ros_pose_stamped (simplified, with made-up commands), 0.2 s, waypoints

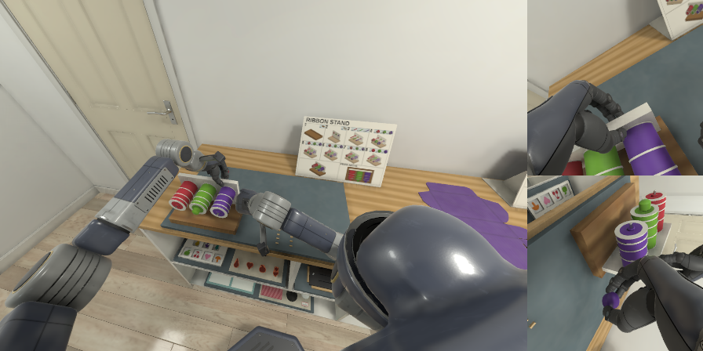R 445 -235 139, 39 -61 -69, 72 66 -19, 18, tips 15 29 124, 24 61 125, 6 62 125, -10 42 56, -22 41 51. L 587 -175 171, -12 -13 -98, -71 70 0, 10, tips 15 -33 124, 23 -58 126, 7 -58 126, -10 -40 62, -21 -39 57. Base. Head -33 42. Camera 104 -47 634, 62 -40 -68, -54 -84 0
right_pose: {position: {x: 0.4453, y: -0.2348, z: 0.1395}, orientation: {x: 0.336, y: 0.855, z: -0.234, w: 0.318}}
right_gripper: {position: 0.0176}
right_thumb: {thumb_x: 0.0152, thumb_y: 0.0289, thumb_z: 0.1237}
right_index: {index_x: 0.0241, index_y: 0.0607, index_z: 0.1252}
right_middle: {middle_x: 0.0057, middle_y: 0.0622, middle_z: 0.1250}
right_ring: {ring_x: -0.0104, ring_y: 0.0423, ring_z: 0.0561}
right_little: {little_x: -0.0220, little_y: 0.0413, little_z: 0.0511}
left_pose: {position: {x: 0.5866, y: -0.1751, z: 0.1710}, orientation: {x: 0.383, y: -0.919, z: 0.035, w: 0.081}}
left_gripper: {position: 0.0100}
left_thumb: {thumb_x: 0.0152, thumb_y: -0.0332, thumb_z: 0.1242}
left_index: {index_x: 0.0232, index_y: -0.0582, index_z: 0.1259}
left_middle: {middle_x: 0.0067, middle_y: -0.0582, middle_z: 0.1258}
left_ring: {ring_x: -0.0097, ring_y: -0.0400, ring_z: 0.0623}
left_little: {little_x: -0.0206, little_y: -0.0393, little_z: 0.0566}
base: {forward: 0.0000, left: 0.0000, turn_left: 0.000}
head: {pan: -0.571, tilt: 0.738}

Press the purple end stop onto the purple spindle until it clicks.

right_pose: {position: {x: 0.4277, y: -0.1992, z: 0.1399}, orientation: {x: 0.307, y: 0.830, z: -0.275, w: 0.376}}
right_gripper: {position: 0.0032}
right_thumb: {thumb_x: 0.0170, thumb_y: 0.0476, thumb_z: 0.1178}
right_index: {index_x: 0.0223, index_y: 0.0511, index_z: 0.1221}
right_middle: {middle_x: 0.0055, middle_y: 0.0532, middle_z: 0.1213}
right_ring: {ring_x: -0.0106, ring_y: 0.0426, ring_z: 0.0559}
right_little: {little_x: -0.0215, little_y: 0.0413, little_z: 0.0510}
left_pose: {position: {x: 0.5862, y: -0.1742, z: 0.1708}, orientation: {x: 0.383, y: -0.919, z: 0.034, w: 0.081}}
left_gripper: {position: 0.0000}
left_thumb: {thumb_x: 0.0182, thumb_y: -0.0632, thumb_z: 0.1102}
left_index: {index_x: 0.0204, index_y: -0.0414, index_z: 0.1189}
left_middle: {middle_x: 0.0052, middle_y: -0.0414, middle_z: 0.1176}
left_ring: {ring_x: -0.0097, ring_y: -0.0400, ring_z: 0.0593}
left_little: {little_x: -0.0206, little_y: -0.0393, little_z: 0.0546}
base: {forward: 0.0001, left: 0.0002, turn_left: 0.000}
